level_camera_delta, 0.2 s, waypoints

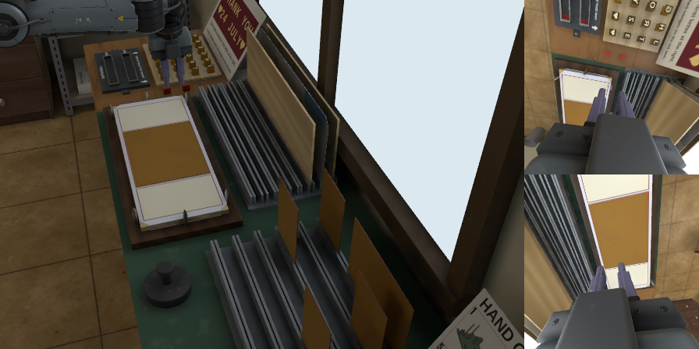R -213 775 1304, 0 100 0, -95 0 -31, 24. L -255 774 1596, 1 100 0, 95 -1 31, 23. Base. Camera 1021, 0 64 77, 100 0 0

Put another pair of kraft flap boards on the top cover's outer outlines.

R501500499 L500500499 B503477500
